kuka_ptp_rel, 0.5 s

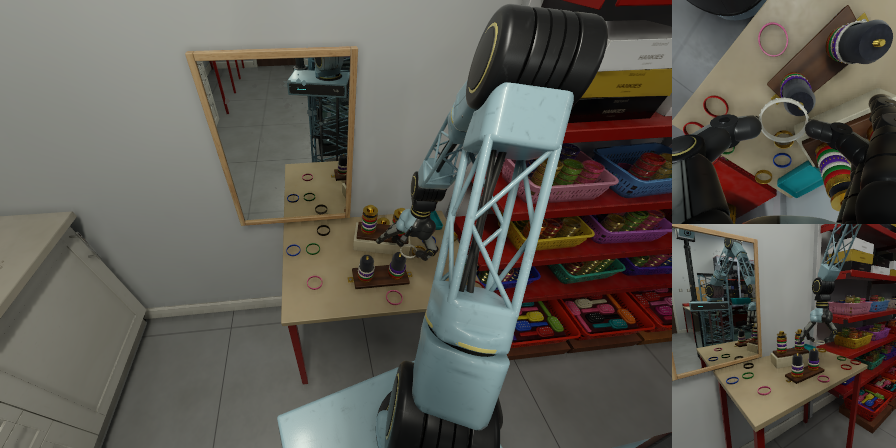R joints 37 33 8 119 -7 28 -55, 544 -286 175, 1 1 -100, 86 51 1, 48, tips 0 -37 159, 30 104 172, 0 34 161, -30 102 173. Torso joints 541. Base. Camera 16 176 955, 66 -24 -71, -34 -94 0

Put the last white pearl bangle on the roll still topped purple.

PTP_REL {A1 -2.06, A2 1.57, A3 -0.29, A4 -0.99, A5 -0.20, A6 -0.61, A7 1.91}
GRIP(32.7)
SET_thumb({thumb_x 0.0, thumb_y 2.0, thumb_z 0.0})
SET_index({index_x 0.0, index_y -6.0, index_z 2.9})
SET_middle({middle_x 0.0, middle_y -3.5, middle_z -1.5})
SET_ring({ring_x 0.0, ring_y -1.6, ring_z 0.7})
